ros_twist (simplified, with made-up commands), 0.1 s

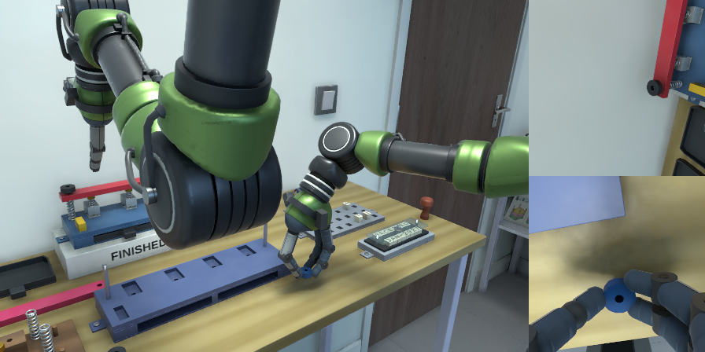R 369 -75 46, 0 0 -100, -9 -100 0, 13, tips 0 -16 145, 12 14 146, -12 14 147. L 636 222 302, 83 0 -55, -55 0 -83, 126, tips 0 75 145, 12 -74 147, -12 -74 147. Base. Camera -135 384 471, 77 -55 -34, -58 -82 2

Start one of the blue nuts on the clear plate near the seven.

right_twist: {linear: {x: 0.008, y: -0.107, z: 0.051}, angular: {x: 0.00, y: 0.00, z: 0.00}}
right_gripper: {position: 0.000}
right_thumb: {thumb_x: 0.000, thumb_y: 0.000, thumb_z: 0.000}
right_index: {index_x: 0.000, index_y: 0.000, index_z: 0.000}
right_middle: {middle_x: 0.000, middle_y: 0.000, middle_z: 0.000}
left_twist: {linear: {x: 0.000, y: 0.000, z: 0.000}, angular: {x: 0.00, y: 0.00, z: 0.00}}
left_gripper: {position: 0.126}
left_thumb: {thumb_x: 0.000, thumb_y: 0.000, thumb_z: 0.000}
left_index: {index_x: 0.000, index_y: 0.000, index_z: 0.000}
left_middle: {middle_x: 0.000, middle_y: 0.000, middle_z: 0.000}
cmd_vel: {linear: {x: 0.000, y: 0.000}, angular: {z: 0.00}}
